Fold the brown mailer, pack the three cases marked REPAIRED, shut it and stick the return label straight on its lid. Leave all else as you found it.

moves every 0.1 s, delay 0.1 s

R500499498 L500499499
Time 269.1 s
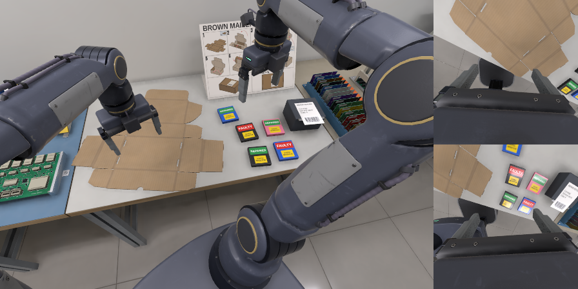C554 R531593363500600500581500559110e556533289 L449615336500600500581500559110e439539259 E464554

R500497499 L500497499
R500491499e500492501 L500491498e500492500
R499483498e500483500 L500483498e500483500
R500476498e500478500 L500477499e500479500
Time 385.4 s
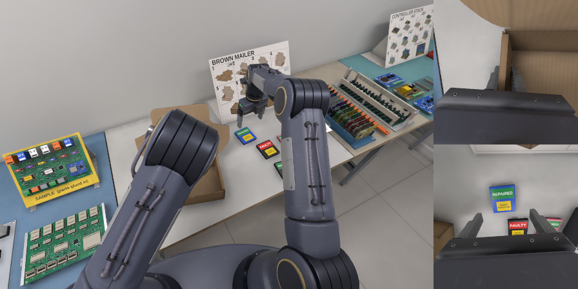C552 R537661406500600499587500550097e546572335 L447683344475586545597519518021e489562297 E490552

L503505502505500497500
L504499502506499492500
L505495502506499487500
L503495501506500489497
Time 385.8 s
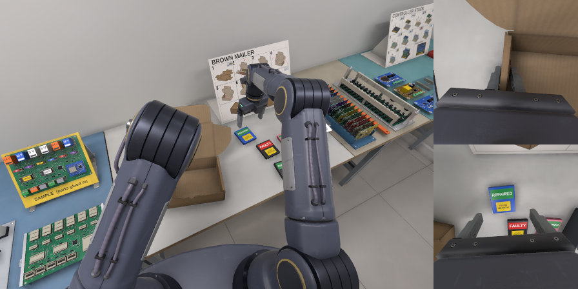C552 R537661406500600499587500550097e546572334 L448682343483587547598509519019e483559297 E490552

L500497500504501495497
L500498499
L500499499501500500497
hold
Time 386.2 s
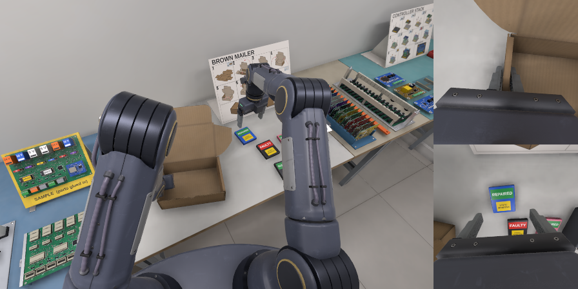C552 R537661406500600499587500550097e547571334 L449681344490586550598501519012e475556299 E490552

L500499499500500500497
L500499499500501500518
R500499499 L500497499500502500500
L500495498497503499500
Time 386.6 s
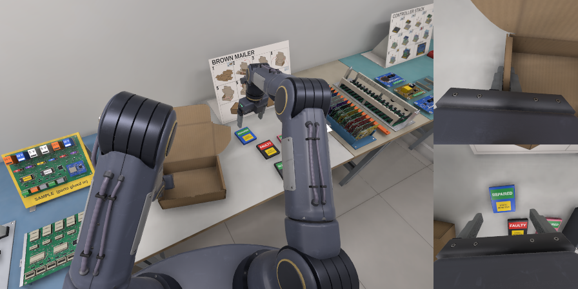C552 R537661406500600499587500550097e547571334 L449681344491586550598500518010e474556299 E490552

L501495495487502497500
L501494493477501496500
L499492493474500497500
L499492493478500497500
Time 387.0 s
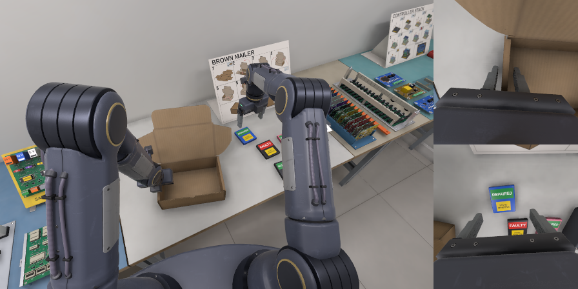C552 R537661406500600499587500550097e547571334 L450678342495595529599500515030e458549297 E490552

L500494495487500498500
hold
hold
hold
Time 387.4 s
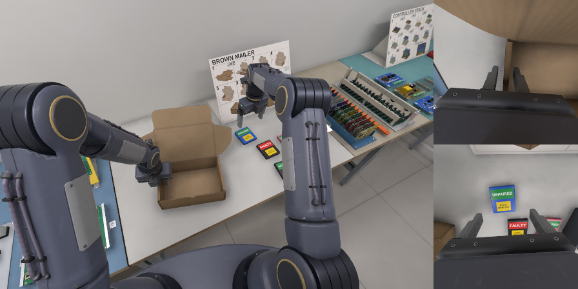C552 R537661406500600499587500550097e547571334 L450676340497599513599501515030e443549296 E490552

hold
hold
L499500500
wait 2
R496520499 L500481495498500499500
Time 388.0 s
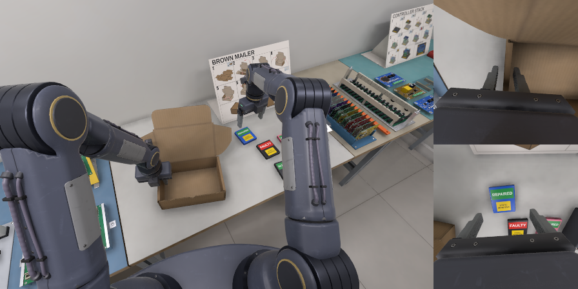C552 R537661406500600499587500550097e547571334 L450677340497599513599500515030e443549297 E490552

R493541499 L500463492496498499500
R494547498500499500500 L498455490494494497500
R497539499 L496456489492489494514
R498529499 L491465490490481489500
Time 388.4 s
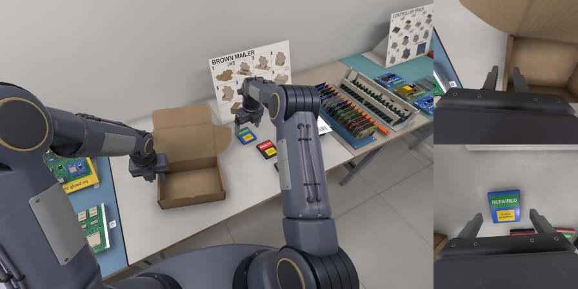C552 R535677406500600499587500550097e545578337 L449661337501600507598498522030e438543287 E490552

R499517500501500500494 L487479492489474486500
R500510500 L484486494488470484500
R500506499 L485487494488468483500
L484487495488467483500
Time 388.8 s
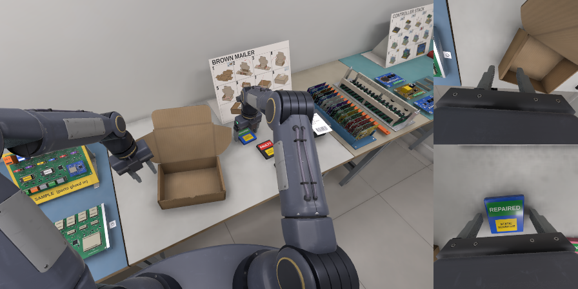C552 R535684406500600500586500550097e545584340 L444652334522597495580485559044e428541280 E490552

R500500499 L483487496487466482500
R500499499500500500494 L484486497487466482500
L483485499486466481500
R500499499500500500494 L484485503486468480500
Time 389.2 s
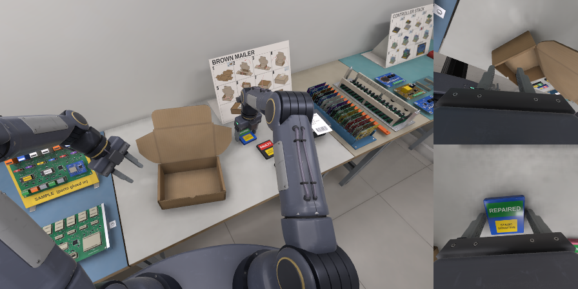C552 R535685406500600500586500550085e545584340 L436646333551586496534484593044e419543278 E490552

L486484508486469479500
R500499499500500500494 L488481516485473476500
L491480525486477474500
R500500499500500500496 L497479536487484472500
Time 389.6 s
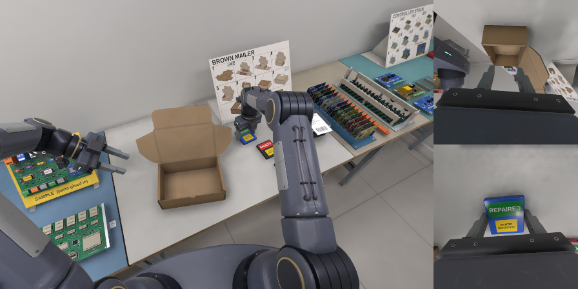C552 R535685406500600500586500550073e545584340 L430638339576564507489503599044e411548280 E490552

L501477545489489468500
R501500499500500500496 L503478547491493469500
L503479545492495471500
L503480541493495473500
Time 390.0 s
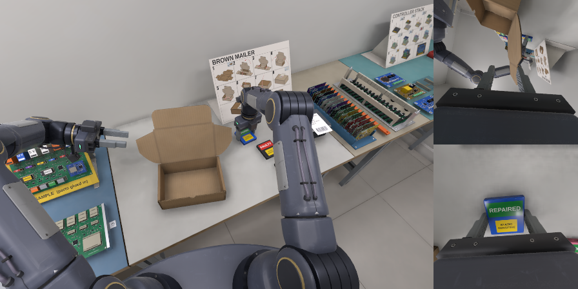C552 R535685406500600500586500550072e545584340 L430629358596526513480527594044e403564292 E490552

L502483535494495477500
L502489521496497486500
hold
hold
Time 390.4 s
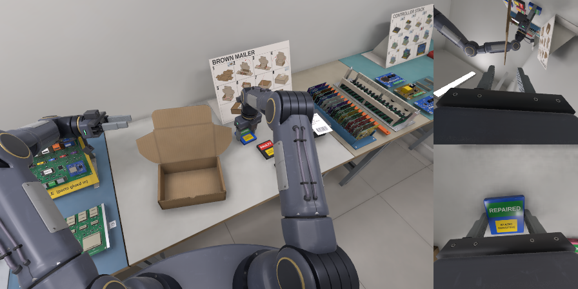C552 R535685406500600500586500550072e545584340 L430623370599501517485539591044e399579300 E490552

L502499499501500500500
R500497499
R500483499
R501467500
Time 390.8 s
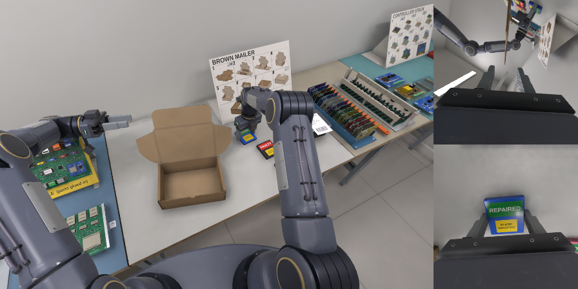C552 R535684405500600499586500550072e545584339 L430623370599500517485538591044e399579300 E490552

R501457499
R501454498
R501451492500501500500
R504455483500503500500
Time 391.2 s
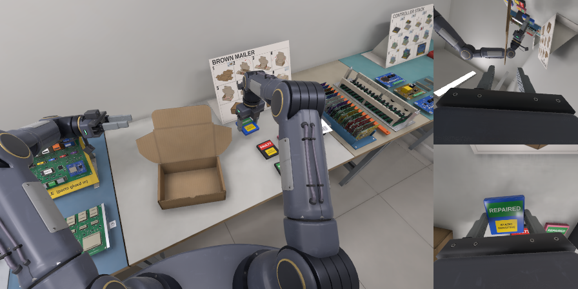C552 R535665405500600500587500550072e546574335 L430623370599500517485538591044e399579300 E490552

R508469464500507500500
R512487446500510500500
R515494435500511500500
R515496432499511500500
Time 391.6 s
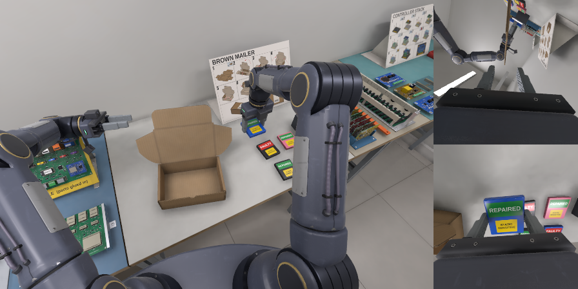C552 R539655388500600501592499540072e549557323 L430623370599500517485538591044e399579300 E490552

R515497430499512500500
R511497430499512500500
R492498435499511500500
R469499448499509500504
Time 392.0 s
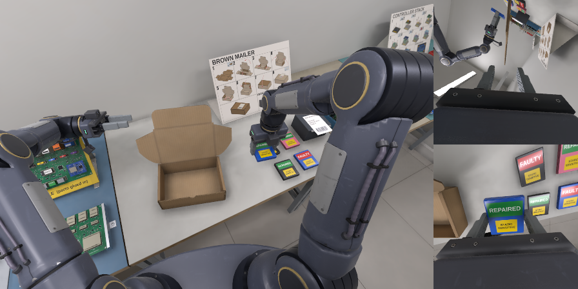C552 R544653359500600501597500523072e556541305 L430623370599500516485538591044e399579301 E490552

R448501467499505500500
R434502485
R430502494e457505507
R429502495
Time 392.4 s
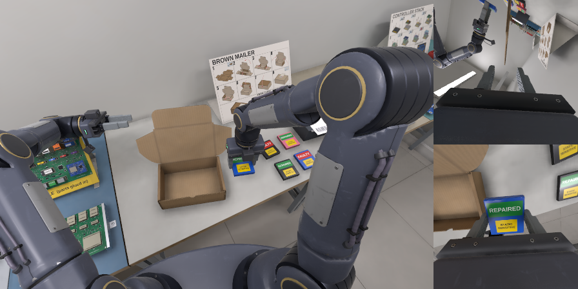C552 R520654347500600500599500517071e548538299 L430623370599500517485538591044e399579301 E490552

R430501495
R432502495
R438507495
R447514496
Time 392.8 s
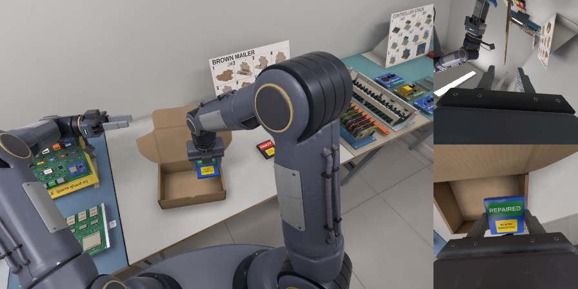C552 R490655344501600500599499517071e529541300 L430623370599500517485538591044e399579301 E490552

R467527497
R488539499
R499545500
R502542499
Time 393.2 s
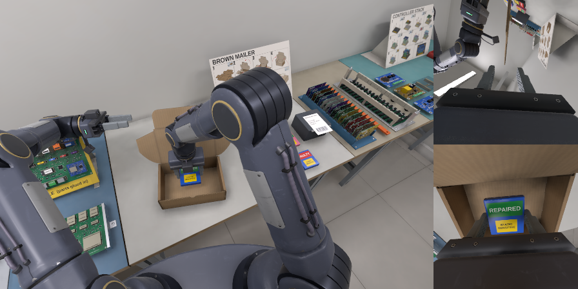C552 R478669343500600499599500517071e515550305 L430623370599500517484538591044e399579301 E490552

R502531499
R501522499
R501515500
R501511499500500500521
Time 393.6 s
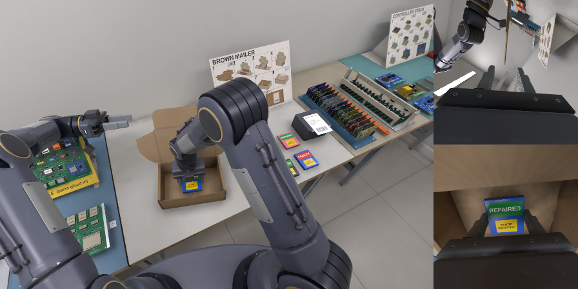C552 R478682343500600500599500517071e509558310 L430623370599500517485538591044e399579301 E490552

R501505499
R501501499
hold
hold
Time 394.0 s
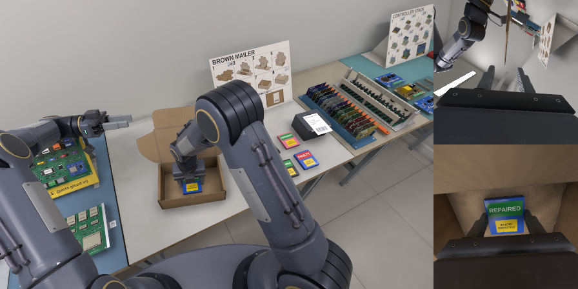C552 R478684343500600499599500517079e508560312 L430623370599500517485538591044e399579301 E490552

hold
hold
hold
R501482499
R501463500
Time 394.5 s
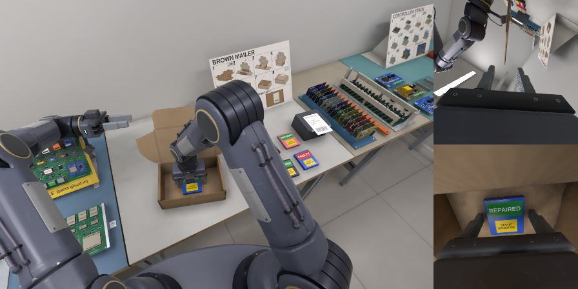C552 R478683343500600499599500517092e508560312 L430623370599500517485538591044e399579301 E490552

R501452500
R504449500
R516454501
R531463504500499500504
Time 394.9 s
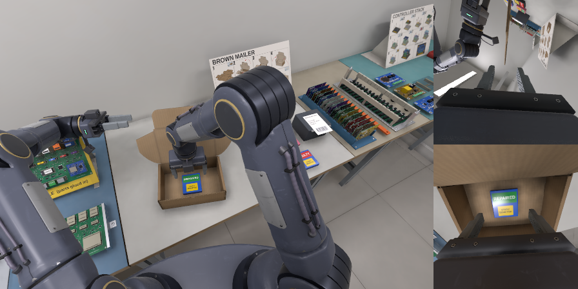C552 R479663344500600500599500517092e516549305 L430623370599500517485538591044e399579301 E490552

R548479507500497500500
R560495509500497500500
R565503510500497500500
R566504510500497500500
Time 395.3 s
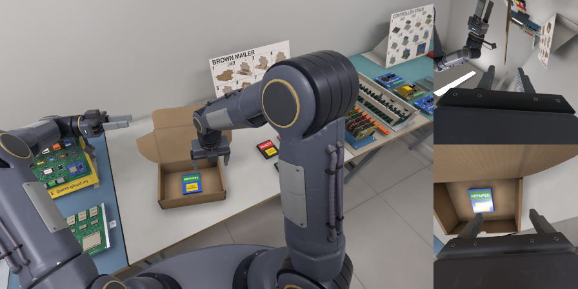C552 R500656347500600500598500521096e531542302 L430623370599500517485538591044e399579301 E490552

R568504510500496500500
R566503509500496500500
R566503509500497499500
R565503510501497499500
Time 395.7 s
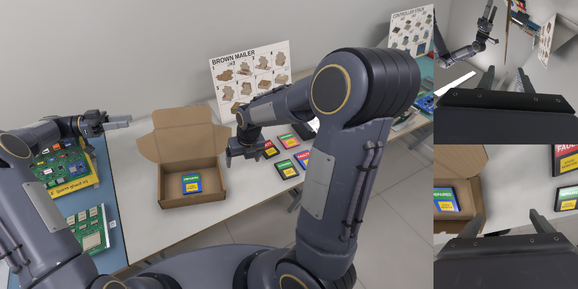C552 R529658352499600500597501526096e548540303 L430623370599500517485538591044e399579301 E490552

R562503509501497500500
R560503509500497500500
R556503508500497499500
R552502507500497499500
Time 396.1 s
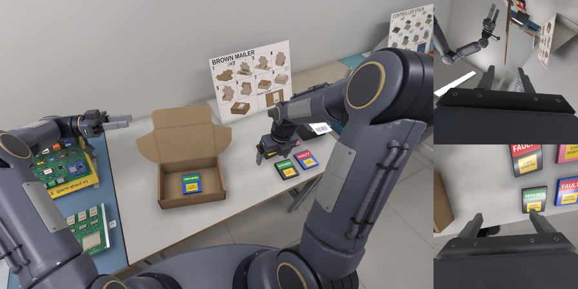C552 R556659356499600500595501531096e561542304 L430623370599500517485538591044e399579301 E490552

R546502507
R539502506500498500500
R523501502
hold
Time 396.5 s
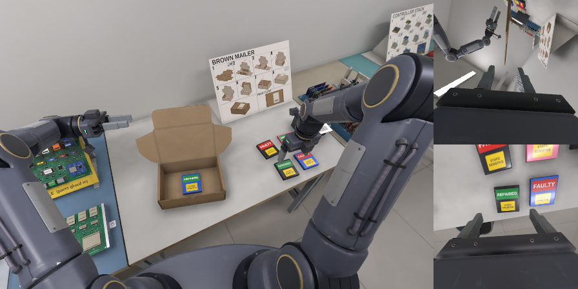C552 R574660359500600500594501534096e569545305 L430623370599500517484538591044e399579301 E490552

hold
hold
hold
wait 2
R499499500
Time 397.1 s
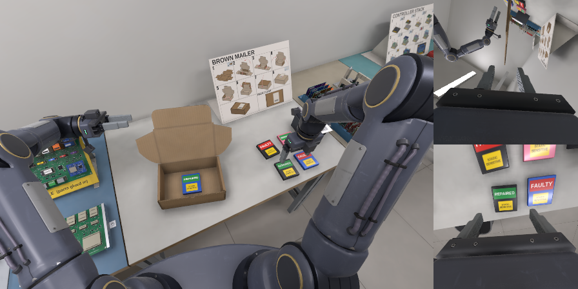C552 R574660359500600500594500534096e570545305 L430623370599500517485538591044e399579301 E490552

hold
hold
hold
R499521500
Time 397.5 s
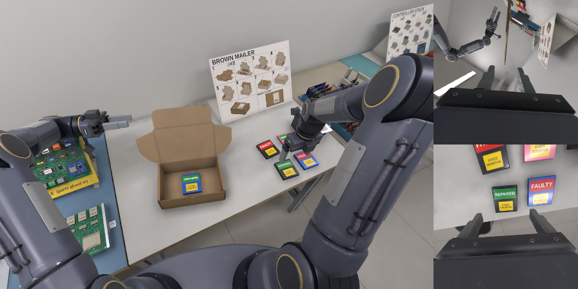C552 R574660360500600500594500534096e570545305 L430623370599500517485538591044e399579301 E490552

R498542502500501500500
R498547502
R499540501
R500530500501500500500
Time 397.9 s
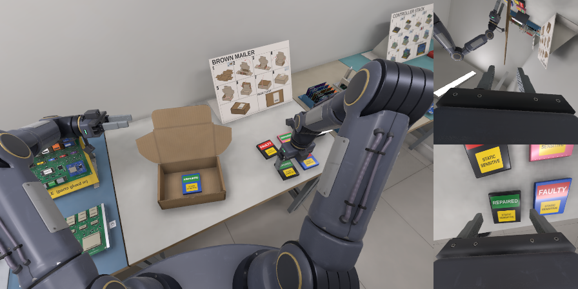C552 R573676361500600499594500533096e569552315 L430623370599500517484538591044e399579300 E490552

R500518499501500500494
R500510499
R500506499
R500503499500500500494
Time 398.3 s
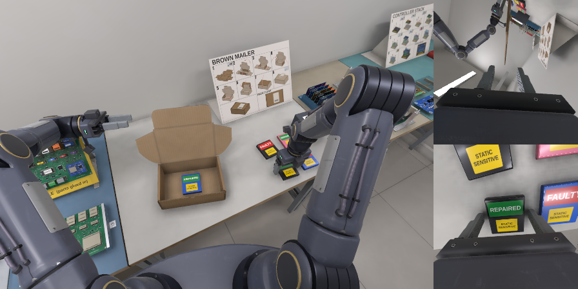C552 R573684361500600500594500533090e569558321 L430623370599500517484538591044e399579301 E490552

R500500499
R500499499500500500494
hold
R500499499500500500494
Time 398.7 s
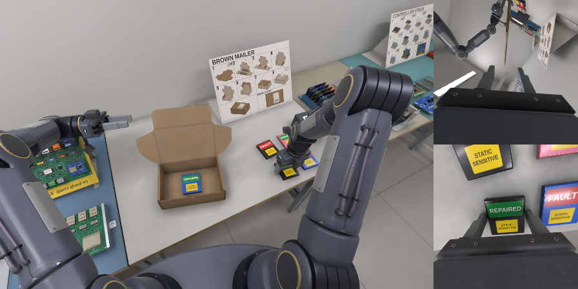C552 R573685361500600500594500533079e569558321 L430623370599500517485538591044e399579301 E490552

hold
R500499499500500500495
R500493499
R500478499
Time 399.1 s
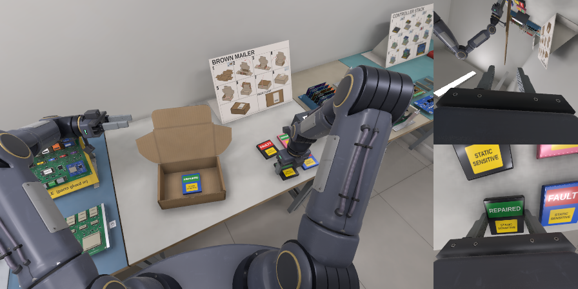C552 R573685361500600500594500533072e569558321 L430623370599500517485538591044e399579301 E490552

R501464499
R501456499
R497452498500501500500
R491452495500502500500
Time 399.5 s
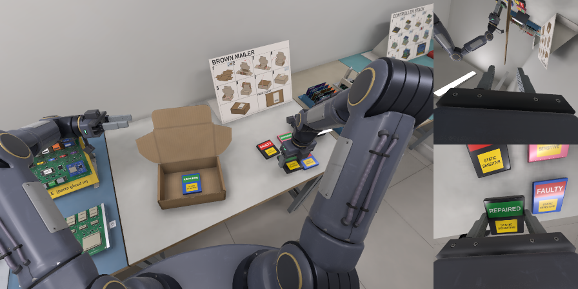C552 R573669361500600500594500533072e569550313 L430623370599500517485538591044e399579301 E490552

R479459489500504500500
R460473480500507500500
R445487475500509500500e478486483
R437495476500508500500
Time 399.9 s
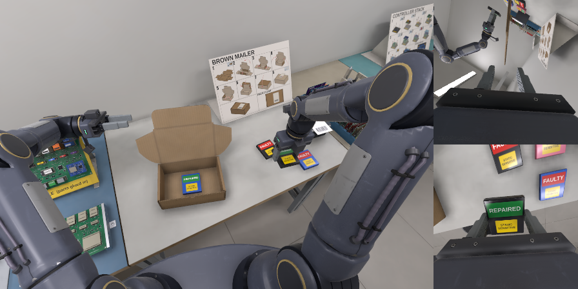C552 R561654355500600500597500525072e566540300 L430623370599500517485538591044e399579301 E490552

R433498481500506501504
R433500487500504501500
R432501491
R430501493
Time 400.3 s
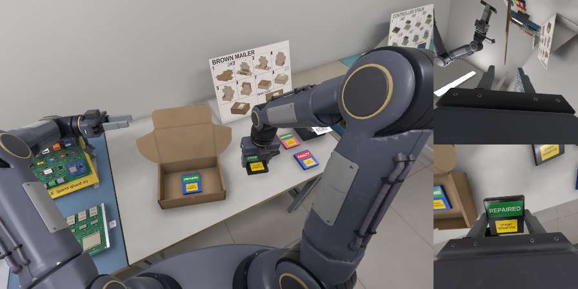C552 R532654347500600501599500517072e554537297 L430623370599500517485538591044e399579301 E490552

R430501495
R431502495
R431502495
R433502495
